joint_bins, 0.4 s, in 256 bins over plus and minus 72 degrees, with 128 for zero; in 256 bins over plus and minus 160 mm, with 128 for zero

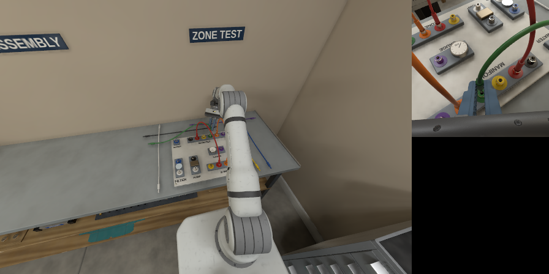R joints 10 59 59 15 104 -163, 621 -43 87, -60 36 -71, 50 86 2, 10. Torso joints 462. Base. Head -13 46. Camera 2 132 675, 68 -16 -72, -22 -97 0

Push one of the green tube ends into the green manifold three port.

128 130 127 128 126 128 0 128 128 128 128 128 128
